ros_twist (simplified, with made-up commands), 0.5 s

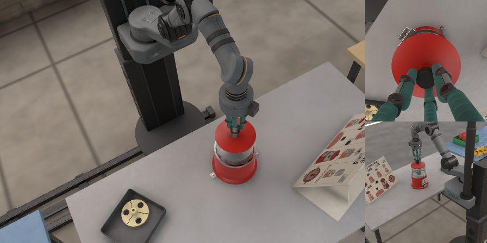R 620 52 270, 0 0 -100, 13 99 0, 31. Base. Camera 1151 -307 1305, -52 18 -83, 47 87 -11

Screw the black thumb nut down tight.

twist: {linear: {x: 0.001, y: 0.000, z: 0.000}, angular: {x: -0.01, y: 0.00, z: -2.06}}
gripper: {position: 0.019}
cmd_vel: {linear: {x: 0.000, y: 0.000}, angular: {z: 0.000}}
